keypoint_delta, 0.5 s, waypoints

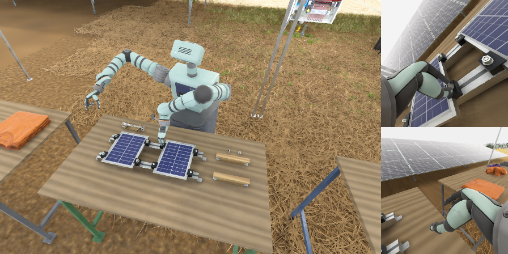R -600 776 954, 22 71 -66, -95 1 -31, 35, tips 13 7 105, 13 71 105, 5 36 62. L -149 888 768, 1 100 -6, 7 5 100, 2, tips 12 -29 104, 15 -49 105, 5 -38 53. Base. Camera 966, 2 70 72, 100 -3 0

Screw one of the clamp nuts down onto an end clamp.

R500500500504500501495500499i500500500m500500500 L506500496501500494474500519t502487495i501514494m500501501 B500500500
